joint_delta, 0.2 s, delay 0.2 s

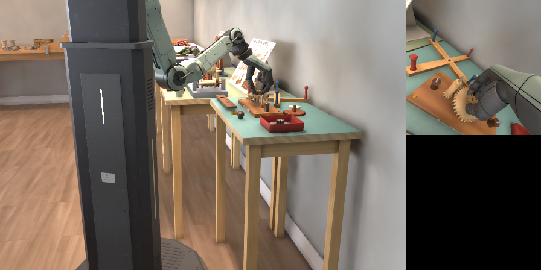R joints 35 16 103 -18 -86 26, 525 -375 886, 0 0 -100, 41 -91 0, 19, tips 20 35 148, 31 72 150, 8 73 149, -14 51 67. Torso joints 650. Base. Camera -1243 -601 1216, 92 25 -29, 26 -97 -1

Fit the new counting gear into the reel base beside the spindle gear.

R512491501535527474485t502516496i498489497m500493497r500500500 B500500500
